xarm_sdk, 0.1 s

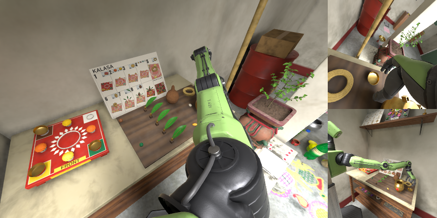R 339 -753 872, -1 21 -98, -57 -81 -17, 68, tips 15 6 125, 24 88 125, 7 89 126, -10 40 66. Base. Head -50 45. Camera 102 -63 1351, 46 -54 -71, -77 -64 0
arm.set_servo_cartesian([338.5, -753.4, 871.8, -170.1, 7.1, -33.8])
arm.set_gripper_position(601)
arm.move_thumb(15.3, 5.6, 124.8)
arm.move_index(23.9, 88.2, 125.3)
arm.move_middle(6.6, 88.9, 125.6)
arm.move_ring(-9.9, 39.9, 65.6)
base.move(0.0, 0.0, 0.0)
head.move(-50.0, 44.9)

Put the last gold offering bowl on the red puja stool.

arm.set_servo_cartesian([328.9, -769.6, 836.1, -177.9, 2.2, -41.4])
arm.set_gripper_position(602)
arm.move_thumb(15.4, 5.4, 124.7)
arm.move_index(23.8, 88.3, 126.0)
arm.move_middle(6.5, 89.0, 125.6)
arm.move_ring(-9.9, 39.9, 65.7)
